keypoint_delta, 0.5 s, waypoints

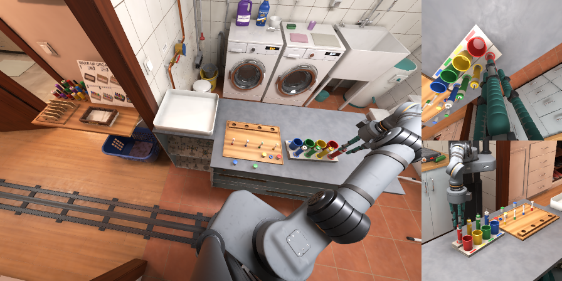R 744 696 347, 1 100 1, 100 -1 -8, 29. Base. Camera 839, 0 87 50, 100 0 0

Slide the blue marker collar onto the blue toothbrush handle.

R487452501500501501500501500
